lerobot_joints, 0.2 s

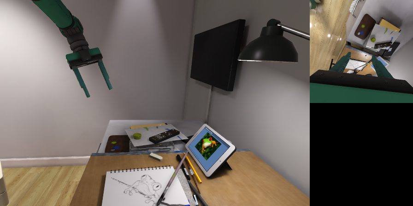R joints -30 105 -105 112 -105 85 -22, 281 566 226, 43 17 -88, 20 94 28, 83. Camera 907 259 366, -67 69 -27, 70 71 5
{"j1.pos": -29.7, "j2.pos": 105.3, "j3.pos": -104.6, "j4.pos": 111.7, "j5.pos": -105.5, "j6.pos": 84.7, "j7.pos": -21.7, "grip.pos": 65}

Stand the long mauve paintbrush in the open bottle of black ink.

{"j1.pos": -27.7, "j2.pos": 104.8, "j3.pos": -108.3, "j4.pos": 111.2, "j5.pos": -114.5, "j6.pos": 83.5, "j7.pos": -16.0, "grip.pos": 59}
